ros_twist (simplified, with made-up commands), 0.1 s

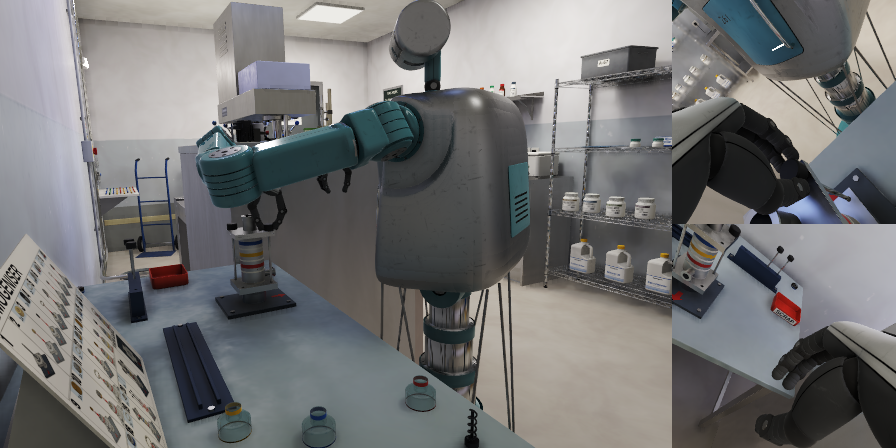R 421 -128 257, 0 0 -100, 71 71 0, 38, tips 14 20 124, 24 73 125, 7 73 125. L 372 241 207, 1 -1 -100, 55 83 -1, 18, tips 17 -31 124, 24 -64 125, 6 -63 126. Base. Camera -373 1018 393, 56 -81 -18, -82 -57 -3

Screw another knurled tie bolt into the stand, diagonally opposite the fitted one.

right_twist: {linear: {x: 0.000, y: 0.000, z: 0.000}, angular: {x: 0.00, y: 0.00, z: 0.00}}
right_gripper: {position: 0.038}
right_thumb: {thumb_x: 0.000, thumb_y: 0.000, thumb_z: 0.000}
right_index: {index_x: 0.000, index_y: 0.000, index_z: 0.000}
right_middle: {middle_x: 0.000, middle_y: 0.000, middle_z: 0.000}
left_twist: {linear: {x: -0.002, y: -0.005, z: -0.002}, angular: {x: -0.02, y: 0.00, z: 1.91}}
left_gripper: {position: 0.020}
left_thumb: {thumb_x: 0.000, thumb_y: 0.000, thumb_z: 0.000}
left_index: {index_x: 0.000, index_y: 0.000, index_z: 0.000}
left_middle: {middle_x: -0.001, middle_y: -0.009, middle_z: 0.003}
cmd_vel: {linear: {x: 0.000, y: 0.000}, angular: {z: 0.00}}
